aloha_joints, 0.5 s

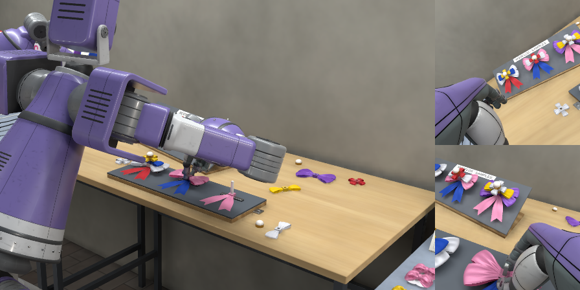R joints 95 48 -84 129 32 -67 95, 465 -39 45, 0 38 -93, 100 0 0, 5, tips 15 32 124, 16 59 125, 6 44 73, -10 41 65. L joints 27 72 43 129 80 -99 26, 388 381 249, 0 0 -100, -100 0 0, 96, tips 15 12 123, 21 -106 124, 4 -106 125, -13 -107 122. Torso joints 366. Base. Camera -792 -1108 690, 75 58 -32, 62 -79 3
[0.472, 1.257, 0.756, 2.252, 1.397, -1.731, 0.456, 1.00, 0.015, 0.012, 0.123, 0.021, -0.106, 0.124, 0.004, -0.106, 0.125, -0.013, -0.107, 0.122, 1.651, 0.837, -1.463, 2.255, 0.558, -1.172, 1.663, 0.05, 0.015, 0.032, 0.124, 0.016, 0.059, 0.125, 0.006, 0.044, 0.073, -0.010, 0.041, 0.065, 0.366, 0.000, 0.000, 0.000]

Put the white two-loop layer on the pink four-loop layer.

[0.472, 1.257, 0.756, 2.252, 1.397, -1.731, 0.456, 1.00, 0.015, 0.012, 0.123, 0.021, -0.106, 0.124, 0.004, -0.106, 0.125, -0.013, -0.107, 0.122, 1.652, 0.837, -1.462, 2.255, 0.557, -1.172, 1.663, 0.14, 0.015, 0.026, 0.124, 0.015, 0.067, 0.125, 0.006, 0.043, 0.072, -0.010, 0.041, 0.065, 0.366, 0.000, 0.000, 0.000]
